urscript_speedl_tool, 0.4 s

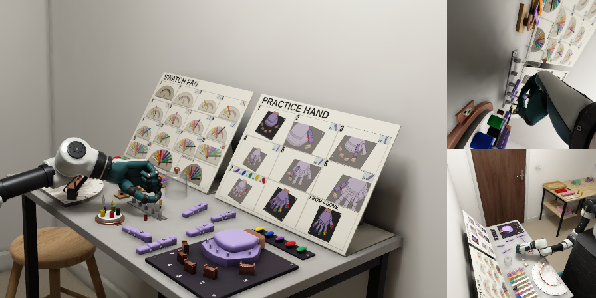R -130 473 1256, 79 46 -41, 46 0 89, 0, tips 17 37 106, 19 51 107, 7 44 67, -10 41 60, -21 41 54. Base. Camera 509, 1 26 97, 100 -5 0

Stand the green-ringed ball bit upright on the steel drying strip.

speedl(in_tool([0.007, 0.000, -0.007, 0.00, 0.00, 0.00]), a=5)
rq_move(254)
set_thumb([0.000, 0.000, 0.000])
set_index([0.000, 0.000, 0.000])
set_middle([0.000, 0.000, 0.000])
set_ring([0.000, 0.000, 0.000])
set_little([0.000, 0.000, 0.000])
set_base([0.000, 0.000, 0.000])
